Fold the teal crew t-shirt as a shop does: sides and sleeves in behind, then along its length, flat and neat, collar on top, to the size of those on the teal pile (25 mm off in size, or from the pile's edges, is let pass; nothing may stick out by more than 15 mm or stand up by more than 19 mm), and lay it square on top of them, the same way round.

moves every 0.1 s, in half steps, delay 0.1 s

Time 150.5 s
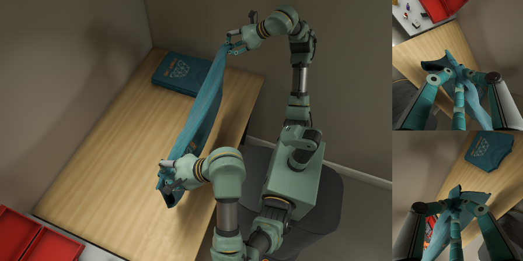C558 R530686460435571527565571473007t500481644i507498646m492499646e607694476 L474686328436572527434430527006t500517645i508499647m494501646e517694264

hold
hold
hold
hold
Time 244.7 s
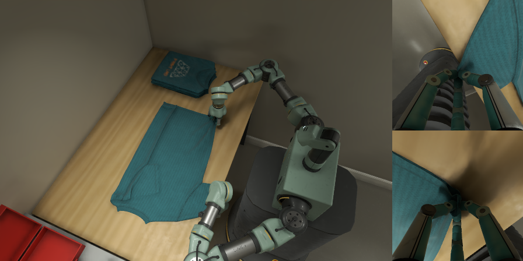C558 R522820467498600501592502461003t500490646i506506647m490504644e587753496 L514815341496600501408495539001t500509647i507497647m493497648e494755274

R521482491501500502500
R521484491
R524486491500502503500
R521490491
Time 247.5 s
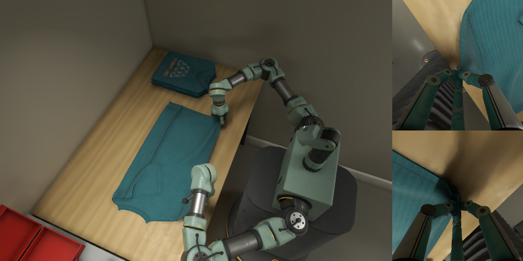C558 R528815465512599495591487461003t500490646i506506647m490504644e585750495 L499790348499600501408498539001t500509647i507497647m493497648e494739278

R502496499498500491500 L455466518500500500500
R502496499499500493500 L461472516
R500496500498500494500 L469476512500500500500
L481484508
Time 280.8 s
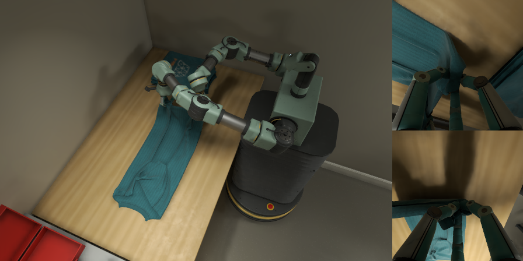C558 R498793465501600501560500420004t500497647i508508647m487508641e539737521 L456793482500600500440500580001t500500645i515493641m498491646e500737427

R503498500
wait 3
L506498501
R506498501 L505498503
hold
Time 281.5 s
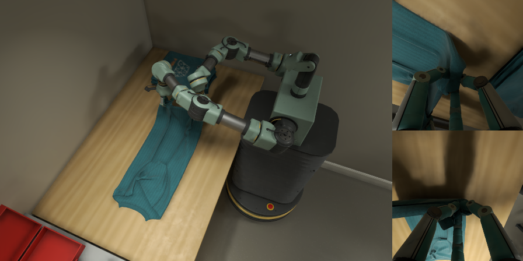C558 R497793464501600501560500420004t500497647i508508647m487508641e539737520 L456793482500600500441500580001t500500645i515493641m498491646e500737427

hold
hold
hold
B500502500
B500508500
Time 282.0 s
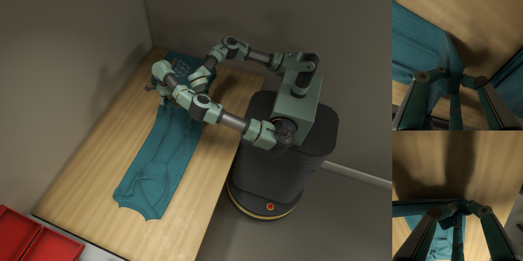C558 R498793464501600501560500420004t500497647i508508647m487508641e539737521 L456793483500600500441500580001t500500645i515493641m498491646e501737428

B500517500
B500526500
L501498489 B500535500
B500543500
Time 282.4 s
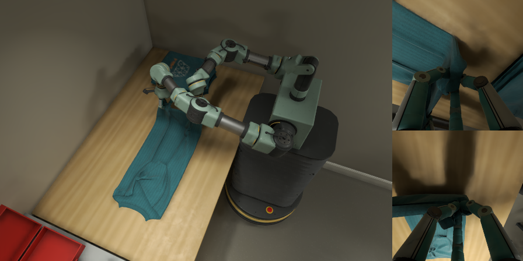C558 R495793458500600500560500420004t500497647i508508647m487508641e537737515 L453793476500600500441500580001t500500645i515493641m498491646e498737422

B500551500
B500557500
B500562500
B500565501
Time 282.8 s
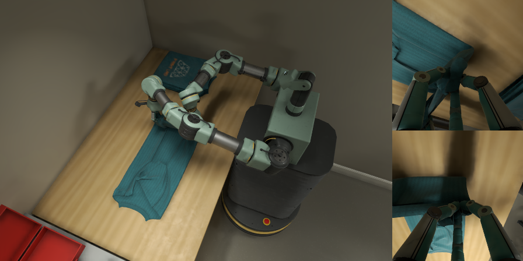C558 R487793437501600500560500420004t500497647i508508647m487508641e529737496 L445793455500600500441500580001t500500645i515493641m498491646e490737403

B500568501
B500570500
B500570500
B500569500
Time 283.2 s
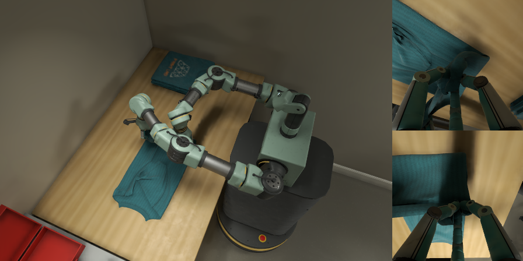C558 R476793411501600501560500420004t500497647i508508647m487508641e518737470 L434793429500600500440500580001t500500645i515493641m498491646e480737377

B500566501
B500563500
B500558500
B500552500
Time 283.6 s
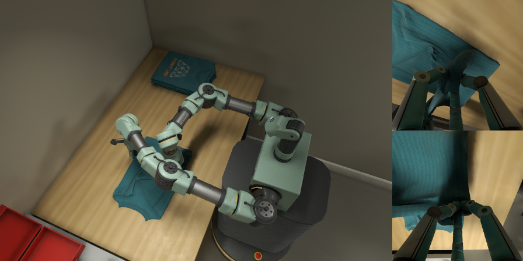C558 R465793385501600501560500420004t500497647i508508647m487508641e508737444 L423793403500600500440500580001t500500645i515493641m498491646e469737351

B500545501
B500538500
B500530500
B500520500
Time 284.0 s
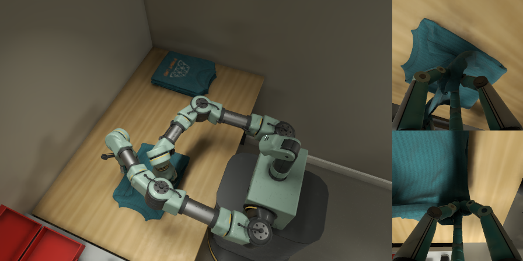C558 R458793368501600501560500420004t500497647i508508647m487508641e501737427 L416793386500600500440500580001t500500645i515493641m498491646e462737333

B500511500
hold
hold
hold
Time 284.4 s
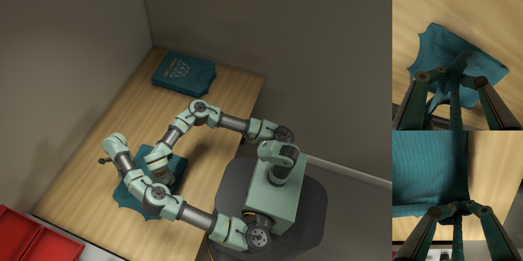C558 R457793365501600501560500420004t500497647i508508647m487508641e498737421 L415793383500600500440500580001t500500645i515493641m498491646e460737328

hold
hold
hold
hold
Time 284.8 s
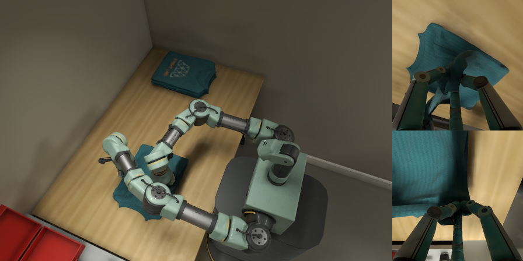C558 R457793365501600501560500420004t500497647i508508647m487508641e498737421 L415793383500600500440500580001t500500645i515493641m498491646e460737328

hold
hold
R504498505 L507498502 B500502500
R508498509 L509498508 B500504500
